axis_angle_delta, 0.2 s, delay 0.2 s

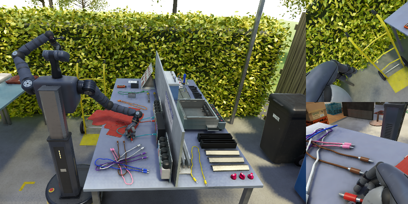R -42 -565 19, -58 -19 -79, -27 96 -3, 10, tips 15 29 124, 15 65 125, 6 43 74, -10 40 66, -21 39 59. L 530 143 589, 0 0 -100, -100 0 0, 96, tips 15 12 123, 21 -106 124, 4 -106 125, -13 -107 122, -28 -104 102. Base. Camera -1448 -628 1081, 89 -7 -45, -6 -100 4

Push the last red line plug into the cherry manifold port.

right position: 0.0 0.0 -0.7; rotation: 0.72 -0.31 -0.62 0.1; gripper: 0.8; thumb: 0.0 0.2 0.0; index: 0.0 -0.1 0.0; middle: 0.0 0.0 0.0; ring: 0.0 0.0 0.0; little: 0.0 0.0 0.0
left position: 0.0 -0.1 0.0
base: 0.0 0.0 0.0
